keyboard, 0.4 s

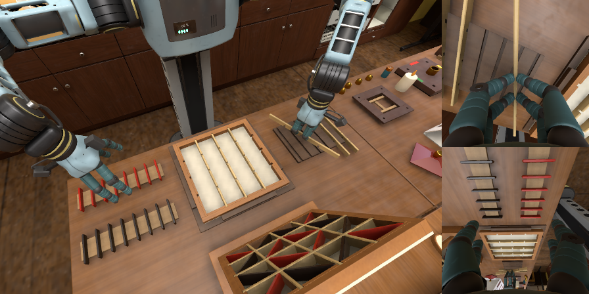R -262 450 234, 27 95 12, -41 0 91, 112, tips 19 -66 131, 19 66 131, -19 66 131, -19 -66 131. L 263 550 424, 1 100 0, -68 0 -73, 0, tips 19 7 130, 19 -8 131, -19 -8 130, -19 7 130. Base. Camera 622, -1 83 56, 100 1 0

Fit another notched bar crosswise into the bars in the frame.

L> a55 s35 q17
